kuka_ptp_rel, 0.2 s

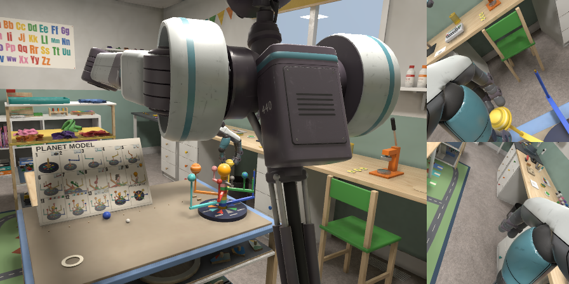R joints 97 54 -62 82 -117 70 -155, 884 -410 352, 1 0 -100, 100 0 1, 119, tips 21 -14 152, 30 130 154, 6 130 155. L joints 117 22 -111 97 88 -34 7, 681 -145 189, 0 0 -100, -34 94 1, 40, tips 22 -26 153, 34 -87 155, 9 -86 154. Torso joints 486. Camera -546 316 536, 94 -29 -20, -29 -96 3

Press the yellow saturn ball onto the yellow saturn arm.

L: PTP_REL {A1 0.02, A2 0.01, A3 0.00, A4 0.04, A5 -0.03, A6 0.00, A7 0.05}
L: GRIP(48.3)
L: SET_thumb({thumb_x 0.0, thumb_y 4.8, thumb_z 0.2})
L: SET_index({index_x 0.1, index_y -5.5, index_z 0.0})
L: SET_middle({middle_x -0.1, middle_y -5.0, middle_z -0.1})
